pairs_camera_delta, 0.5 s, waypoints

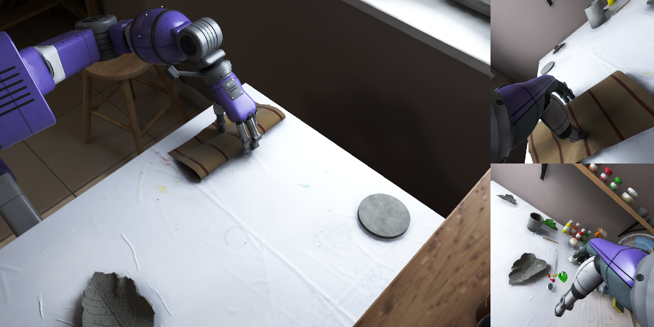R -358 94 595, 0 62 78, 63 61 -48, 96, tips 15 -12 123, 21 106 124, 4 106 125, -13 107 122. L -22 -57 1048, 3 65 76, -69 -53 49, 66, tips 15 -6 124, 24 -87 125, 7 -88 125, -10 -40 66. Base. Camera 1552, 0 -62 -78

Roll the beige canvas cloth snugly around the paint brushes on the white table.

R: position x=+0 y=+0 z=+0 | L: position x=+0 y=+1 z=+2 rotation rx=-0.1 ry=+0.0 rz=+0.0 grip=-19 thumb thumb_x=+0 thumb_y=-9 thumb_z=+0 index index_x=+0 index_y=+10 index_z=+0 middle middle_x=-1 middle_y=+10 middle_z=+0 ring ring_x=+0 ring_y=+0 ring_z=+0
